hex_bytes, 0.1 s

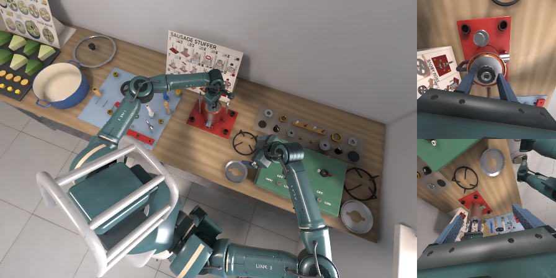R 189 755 241, -27 91 32, -61 10 -79, 110. L 41 916 542, 0 100 0, -63 0 -77, 48. Base. Camera 1081, 2 93 36, 100 -2 0

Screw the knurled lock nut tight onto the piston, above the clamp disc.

8008008008008008000008008008007F67FD574906800800800
